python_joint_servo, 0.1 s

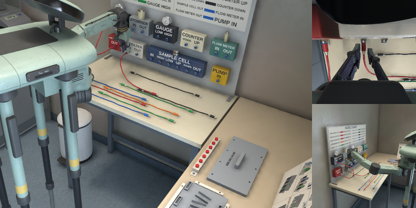R joints -71 102 77 76 -93 -90 -21, 789 326 128, 27 7 -96, 24 -97 0, 20. Torso joints 617. Base. Camera -470 -1131 984, 62 57 -54, 71 -70 8
arm.servo_j([-1.234, 1.775, 1.349, 1.322, -1.619, -1.570, -0.363])
arm.gripper.move(0.020)
torso.move(0.617)
base.move(0.000, 0.000, 0.000)

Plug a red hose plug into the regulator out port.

arm.servo_j([-1.256, 1.787, 1.325, 1.365, -1.649, -1.584, -0.322])
torso.move(0.616)
